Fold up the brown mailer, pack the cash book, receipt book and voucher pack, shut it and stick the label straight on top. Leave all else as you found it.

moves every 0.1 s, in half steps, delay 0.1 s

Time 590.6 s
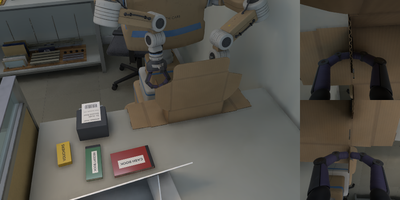C543 R506697478505598480403500474000t500490631i500507631e459604476 L573712467505598479403500477000t500510630i500495629e607616509

Rt500509493i500485489
Rt500515487i500476479
Rt500517487i500475478
Rt500517487i500474478
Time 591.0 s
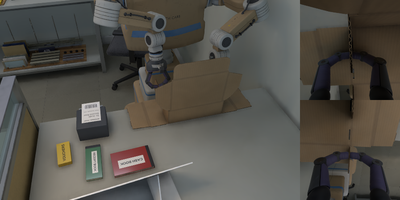C543 R506698478505598480403500475000t500491629i500506630e459604476 L573712467505598479403500477000t500510630i500495629e607616509

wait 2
R501498497
R503500490
R504500483
R506498478 Lt500481483i500525482
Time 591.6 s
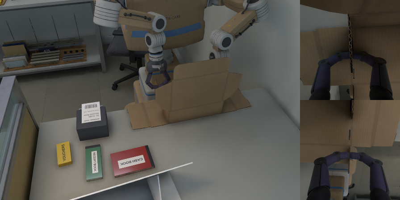C543 R506698477505598480403499475000t500492629i500506630e459605476 L573712467505598479403500477000t500510630i500495629e607616509

R509502470
R511506463
R512512461e501508497
R511520459
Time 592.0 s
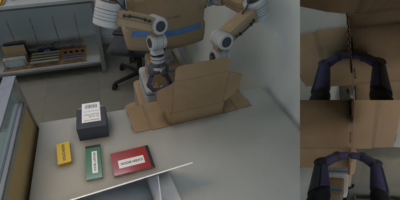C543 R507698472504598480403499474000t500491630i500506629e458606476 L573712467505598479403500477000t500509630i500495630e607616509

R511530459i500474481
R509536464
R506542472i500475484
R503544481
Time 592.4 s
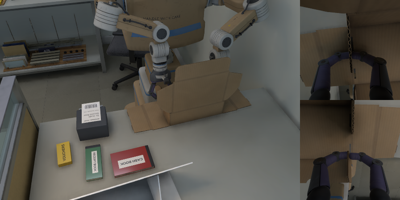C543 R510702463505598480403499474000t500490630i500505627e460608475 L573712467505598479403500477000t500509630i500495630e607616509

R502542488t500520485i500476485
R501534493
R501530497
R500528500
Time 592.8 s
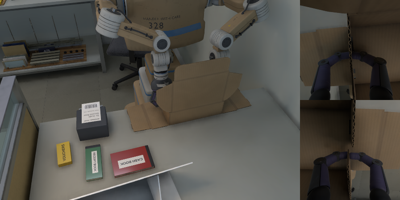C543 R511709459505598480403499474000t500491630i500505628e461614474 L573712466505598479403500477000t500509630i500495630e607616509

hold
R500508504
hold
hold
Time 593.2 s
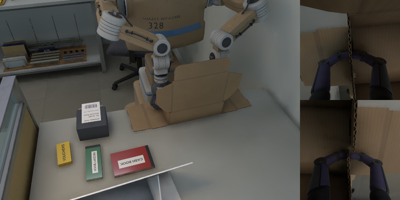C543 R511712459505598480403499474000t500491630i500505628e462616474 L573712467505598479403500477000t500509630i500495630e607616509

R499504507499502498500 L496502500493498499500
R499504507499504498500 L495502498481496497500
R499504509 L496504495475498493500
R499504509500504500500 L500504494473502492500
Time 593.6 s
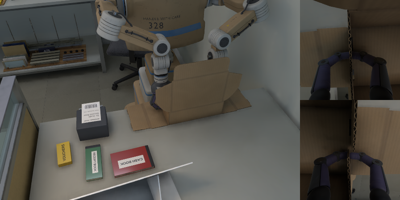C543 R511712459505598480403500475000t500491630i500505628e462616474 L573712466507595471403500475000t500509629i500495630e607616509

R497504510500506500500 L500504494471506492500
L500504496470506495500
R499504507 L501506497472504494500
Rt500518484 L500506500476502495500
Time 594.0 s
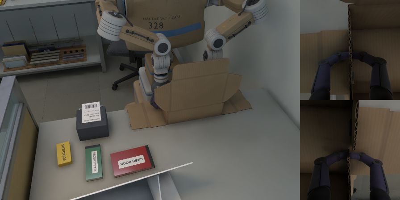C543 R511712460504598480402499478000t500491630i500505628e462616474 L573712464511587452402500478000t500509629i500495630e606618508

L500506500481500495500
L500506500486500497500t500482485i500526480
L500506500491500499500
hold
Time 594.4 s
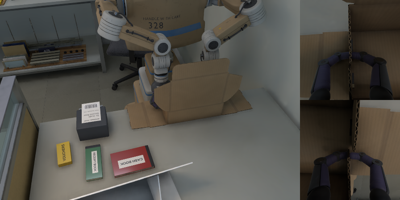C543 R511712460504598480402499478000t500491630i500505628e462616474 L573712464513581442402500478000t500509629i500495630e604619507

hold
Rt500515488i500481489
R498502505t500505496i500493497
R498500505t500499500i500500501
R499494503499502498500t500497500i500503500
R499470503498504496500t500495500i500505500
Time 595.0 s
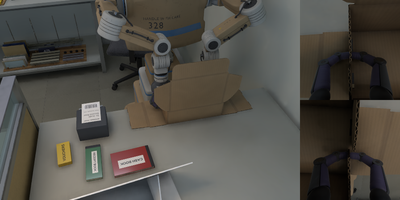C543 R511712460504598480402499478000t500490630i500506629e462616474 L573712464513581442402500478000t500509629i500495630e604620507

R495442504498508494500t500485501i500517500
R489420509498514490500t500488501i500515501
R475412512498522486500
R453430517498534479500t500499499i500504501
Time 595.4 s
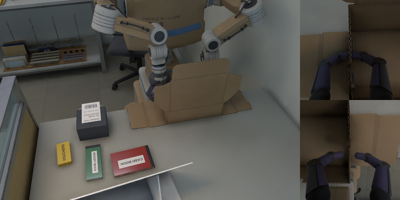C543 R509700461508597478401505486027t500476631i500520630e457610474 L573712464513581442402500478000t500509629i500495630e604620507

R431454522497548471500
R412488523496560463500
R401514523493568457500e372530514
R404538520494564459500
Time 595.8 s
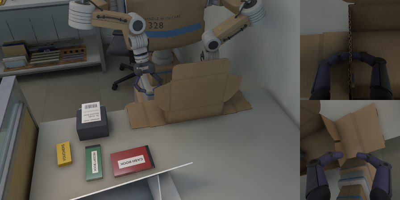C543 R494693465521593469407529522030t500476630i500523630e436606476 L573712463513581442402500478000t500509629i500495630e604620507

R415552515495552466500
R435566509499530481500
R454576504500512494500
R477566490
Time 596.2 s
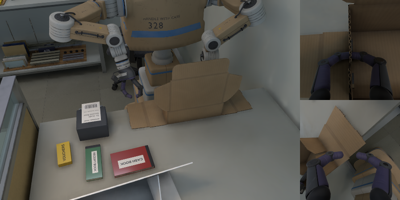C543 R478705467528587459426547548030t500476630i500523630e413620481 L573712463513581442402500478000t500509629i500495630e604620507

R494548481
R505526474
R509508475
R507498484
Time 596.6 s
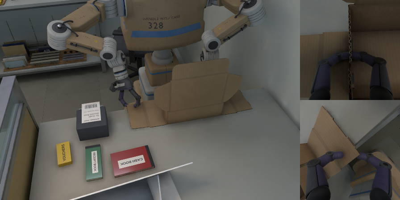C543 R476714463528587458426547548030t500476630i500523630e407630484 L573712463513581442402500478000t500509629i500495630e604620507

R504496494
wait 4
Lt500482486i500527479
R503496503
hold
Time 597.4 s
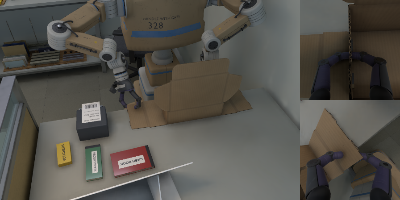C543 R477714461528586458426547548030t500476630i500523630e407631484 L573712463513581442402500478000t500509629i500495630e604620507

R503498501
hold
hold
R502482499
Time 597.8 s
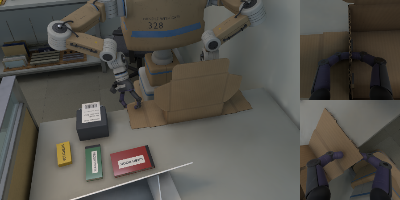C543 R477714461528586458426547548030t500476630i500523630e407631484 L573712463513581442402500478000t500509629i500495630e604620507

R503466497e507470495
R507454495499494503500
R511448495500488506500
R519438494501478513500
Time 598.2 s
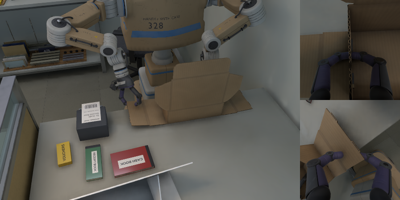C543 R478707460528587459424547545030t500476630i500523630e408626483 L573712463513581442402500478000t500509629i500495630e604620507

R530432494498470516500
R541428494498462516500
R552426496498458516500 L501506502497502499500
R564428498496456512500
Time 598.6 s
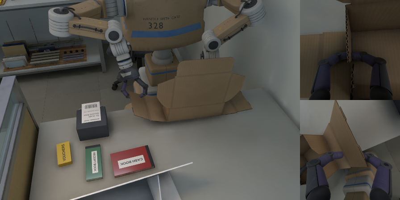C543 R484694459528589465411538525031t500476630i500524631e413615481 L573712463513580442402500478000t500509629i500495631e604620507

R574432500496454510500 Li500527477
R581442502494456507500i500498500e556460490
R586452504495460504500e563468489
R588464505494468500500e565480489
